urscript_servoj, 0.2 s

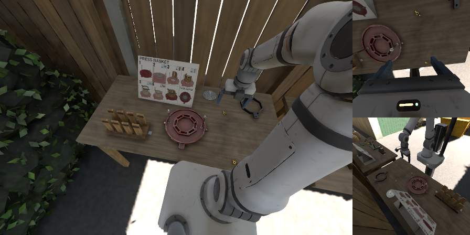R joints 0 6 125 0 50 1, 444 2 295, 0 0 -100, -1 -100 0, 105. Torso joints 565. Base. Camera -9 166 784, 54 12 -83, 22 -98 0
servoj([-0.0057, 0.1041, 2.1733, -0.0007, 0.8654, 0.0152])
rq_move(11)
set_torso([0.565])
set_base([0.000, 0.000, 0.0000])

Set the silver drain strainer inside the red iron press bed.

servoj([-0.0276, 0.2431, 2.0642, -0.0006, 0.8348, 0.0545])
rq_move(104)
set_base([0.000, 0.000, -0.0001])
